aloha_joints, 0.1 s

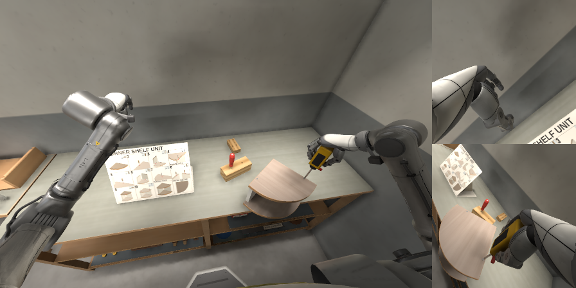R joints -8 51 28 131 75 -88 -9, 440 -474 350, 4 2 -100, 87 50 4, 35, tips 14 23 134, 25 74 135, 8 75 135, -12 71 131. L joints 38 36 -22 122 11 -89 35, 691 255 467, 42 13 -90, -91 9 -41, 42, tips 12 -11 131, 16 -91 132, 7 -47 80, -11 -44 71. Torso joints 929. Base. Head -9 45. Camera 132 -11 811, 70 -11 -70, -16 -99 0
[0.660, 0.635, -0.391, 2.122, 0.196, -1.552, 0.613, 0.41, 0.012, -0.011, 0.131, 0.016, -0.091, 0.132, 0.007, -0.047, 0.080, -0.011, -0.044, 0.071, -0.136, 0.896, 0.491, 2.286, 1.305, -1.528, -0.157, 0.34, 0.014, 0.023, 0.134, 0.025, 0.074, 0.135, 0.008, 0.075, 0.135, -0.012, 0.071, 0.131, 0.929, 0.000, 0.000, 0.000, -0.160, 0.779]

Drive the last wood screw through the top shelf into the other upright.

[0.664, 0.633, -0.393, 2.119, 0.196, -1.554, 0.613, 0.41, 0.012, -0.011, 0.131, 0.016, -0.091, 0.131, 0.007, -0.047, 0.080, -0.011, -0.044, 0.071, -0.144, 0.882, 0.480, 2.276, 1.288, -1.520, -0.160, 0.19, 0.020, 0.073, 0.112, 0.022, 0.045, 0.124, 0.006, 0.059, 0.129, -0.012, 0.064, 0.129, 0.929, 0.000, 0.000, 0.000, -0.160, 0.779]
